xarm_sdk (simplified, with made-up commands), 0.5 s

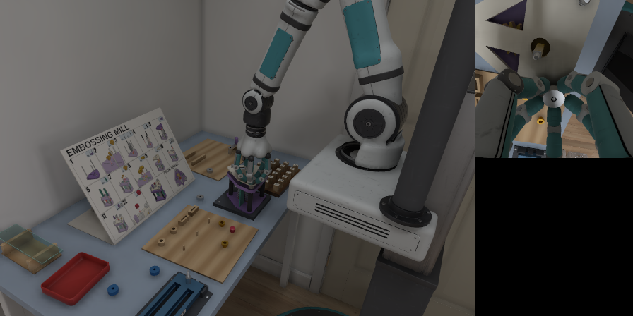R 375 -4 145, 0 0 -100, -83 55 0, 25, tips 0 -21 146, 19 -7 146, 13 16 147, -12 16 146, -20 -6 146. Base. Camera -65 792 686, 47 -75 -46, -83 -55 5
arm.set_servo_cartesian([374.6, -4.2, 144.8, 179.9, -0.2, -123.5])
arm.set_gripper_position(133)
arm.move_thumb(0.0, -20.8, 145.5)
arm.move_index(19.3, -6.6, 146.3)
arm.move_middle(12.7, 15.8, 146.7)
arm.move_ring(-11.5, 16.5, 146.4)
arm.move_little(-19.6, -5.9, 146.4)
base.move(0.0, 0.0, 0.0)

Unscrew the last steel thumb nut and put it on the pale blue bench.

arm.set_servo_cartesian([374.7, -3.7, 144.7, 180.0, -0.2, -184.0])
arm.set_gripper_position(177)
arm.move_thumb(0.0, -24.4, 146.6)
arm.move_index(23.0, -7.4, 146.7)
arm.move_middle(14.4, 20.1, 146.4)
arm.move_ring(-14.7, 19.6, 146.5)
arm.move_little(-22.6, -7.9, 146.8)
